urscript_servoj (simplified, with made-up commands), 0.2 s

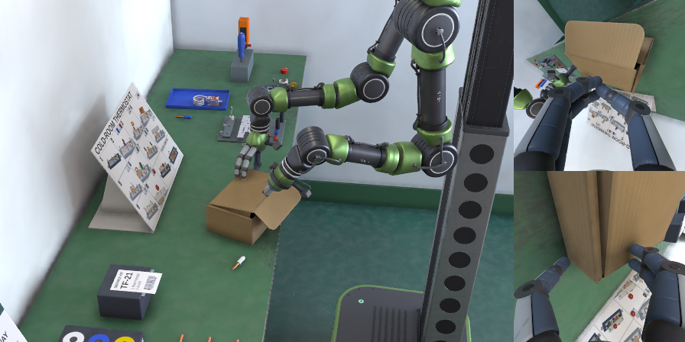R joints -21 14 76 0 -90 -54, 545 37 874, 16 63 -76, 19 74 65, 85, tips 0 -52 146, 12 50 147, -12 51 146. L joints 27 -17 126 15 -76 -128, 428 254 998, 35 -62 -71, 51 76 -41, 0, tips 0 3 144, 12 -5 146, -12 -5 146. Torso joints 739. Base. Camera 170 1815 2068, 16 -82 -54, -98 -19 0
right: servoj([-0.3676, 0.2530, 1.3205, 0.0050, -1.5698, -0.9482])
right: rq_move(82)
right: set_thumb([0.000, -0.052, 0.146])
right: set_index([0.012, 0.050, 0.147])
right: set_middle([-0.012, 0.051, 0.146])
left: servoj([0.4649, -0.3019, 2.1997, 0.2629, -1.3186, -2.2394])
left: rq_move(255)
left: set_thumb([0.000, 0.003, 0.144])
left: set_index([0.012, -0.005, 0.146])
left: set_middle([-0.012, -0.005, 0.146])
set_torso([0.739])
set_base([0.000, 0.000, 0.0000])

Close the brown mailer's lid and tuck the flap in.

right: servoj([-0.3683, 0.2614, 1.3065, 0.0007, -1.5659, -0.9451])
right: rq_move(86)
right: set_index([0.012, 0.048, 0.148])
right: set_middle([-0.012, 0.050, 0.146])
left: rq_move(254)
left: set_index([0.012, -0.003, 0.145])
left: set_middle([-0.012, -0.003, 0.145])
set_base([0.000, 0.000, -0.0001])
